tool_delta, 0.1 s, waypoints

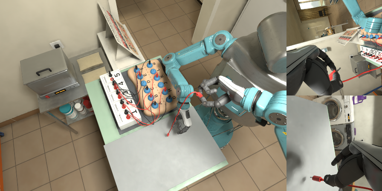R 150 933 259, -50 80 -33, 55 0 -83, 17, tips 15 24 124, 15 70 126, 6 43 74. L 160 512 251, -84 54 -5, 6 0 -100, 1, tips 19 -35 106, 19 -57 107, 7 -44 63. Base. Camera 1896, -3 89 45, 100 3 0

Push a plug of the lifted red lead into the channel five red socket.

R500500500t500500500i500500500m500500500 L500500500500500500499t501492496i501509495m500500500 B500500500
